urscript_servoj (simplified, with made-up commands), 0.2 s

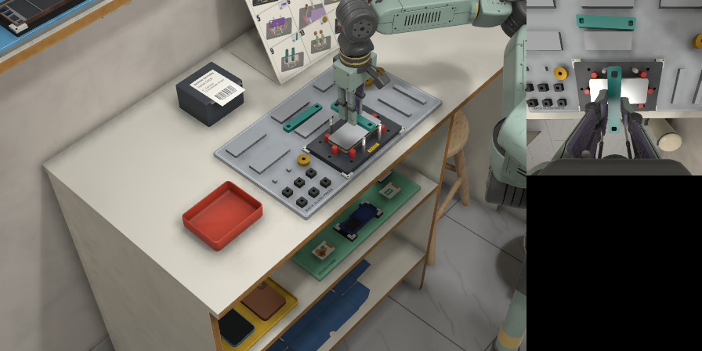R joints 63 112 -73 117 117 -94 58, 622 3 959, 0 -1 -100, -2 -100 1, 19. Torso joints 603. Base. Camera -126 984 2080, 50 -46 -73, -72 -69 -5
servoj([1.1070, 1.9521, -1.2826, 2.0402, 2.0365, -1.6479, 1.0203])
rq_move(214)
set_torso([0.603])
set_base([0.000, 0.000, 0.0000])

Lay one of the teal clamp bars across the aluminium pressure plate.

servoj([1.0533, 1.8992, -1.2749, 2.0511, 1.9989, -1.6705, 1.0829])
rq_move(227)
set_base([0.000, 0.000, -0.0001])
